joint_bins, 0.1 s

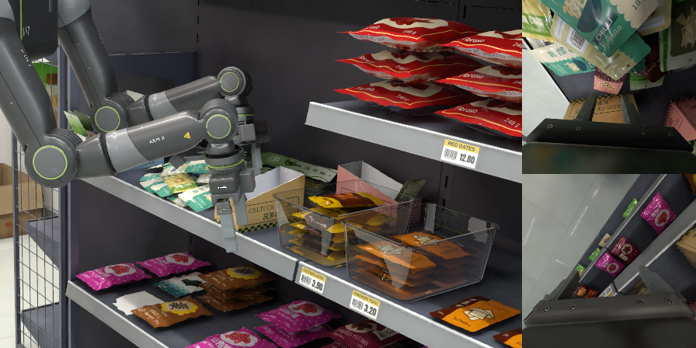R joints 26 2 85 8 -99 10, 576 -184 793, 18 10 -98, 2 99 11, 110. L joints 22 0 92 15 -100 -52, 553 150 805, 20 -25 -95, 87 49 5, 44. Torso joints 725. Camera 747 -1667 1287, -9 96 -25, 99 10 5

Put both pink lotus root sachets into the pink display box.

128 128 128 128 128 128 255 127 128 124 128 132 127 169 128
